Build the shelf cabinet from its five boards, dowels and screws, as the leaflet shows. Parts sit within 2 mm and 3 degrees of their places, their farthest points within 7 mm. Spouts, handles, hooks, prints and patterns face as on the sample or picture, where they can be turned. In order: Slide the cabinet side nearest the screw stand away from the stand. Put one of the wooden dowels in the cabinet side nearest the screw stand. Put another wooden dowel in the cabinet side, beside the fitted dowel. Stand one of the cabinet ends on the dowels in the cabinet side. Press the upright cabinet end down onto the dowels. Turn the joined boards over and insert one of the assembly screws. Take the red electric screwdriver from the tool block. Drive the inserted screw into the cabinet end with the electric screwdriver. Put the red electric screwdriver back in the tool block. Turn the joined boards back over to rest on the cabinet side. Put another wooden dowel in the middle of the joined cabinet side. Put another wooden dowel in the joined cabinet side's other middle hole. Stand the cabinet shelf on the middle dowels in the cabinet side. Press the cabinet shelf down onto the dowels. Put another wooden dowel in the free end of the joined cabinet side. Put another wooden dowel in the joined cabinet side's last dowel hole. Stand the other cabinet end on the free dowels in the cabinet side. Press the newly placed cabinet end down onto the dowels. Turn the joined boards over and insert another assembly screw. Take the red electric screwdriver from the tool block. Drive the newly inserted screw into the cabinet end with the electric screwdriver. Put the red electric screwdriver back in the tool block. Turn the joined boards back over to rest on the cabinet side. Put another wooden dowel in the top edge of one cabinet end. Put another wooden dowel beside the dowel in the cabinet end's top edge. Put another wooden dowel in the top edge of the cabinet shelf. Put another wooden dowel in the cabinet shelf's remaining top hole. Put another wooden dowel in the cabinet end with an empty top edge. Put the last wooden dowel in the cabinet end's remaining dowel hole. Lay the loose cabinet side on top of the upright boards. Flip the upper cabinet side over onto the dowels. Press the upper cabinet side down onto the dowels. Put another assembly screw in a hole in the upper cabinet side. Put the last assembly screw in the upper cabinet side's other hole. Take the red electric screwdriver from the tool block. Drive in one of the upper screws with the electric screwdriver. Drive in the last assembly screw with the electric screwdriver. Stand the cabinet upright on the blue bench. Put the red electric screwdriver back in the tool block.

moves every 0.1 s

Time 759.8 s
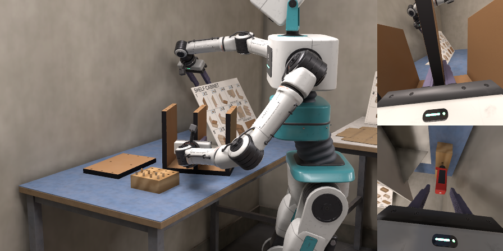C512 R518595924540571558418499557066e560538856 L512624772523501597597500477028e541605649

hold
R500500500
L500501499
L500493499
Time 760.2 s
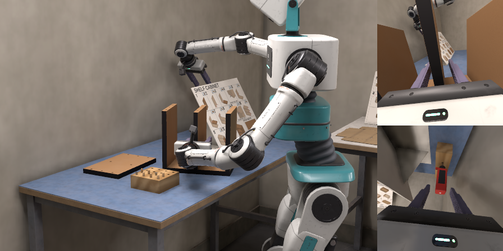C512 R519595924540571558418499557066e560538856 L512624772523500597597500477056e541606649

L500483500
L499471500
L500461500
L500454500
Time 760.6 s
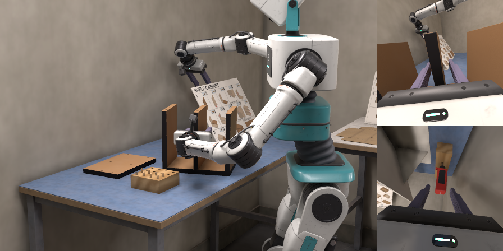C512 R518595924540571558418499557066e560538856 L511612772523500597597501477056e539602645

L500450500e483478487
L500453499
L501459500
L501469500
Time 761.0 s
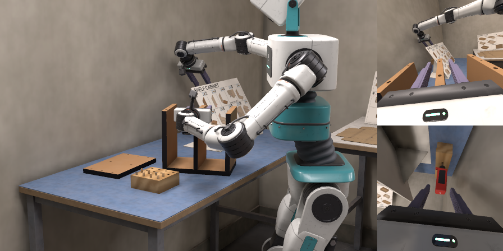C512 R518595924540571558418499557066e560538856 L512592772523500597597500477056e532593640

L500480500
L499490500
hold
hold
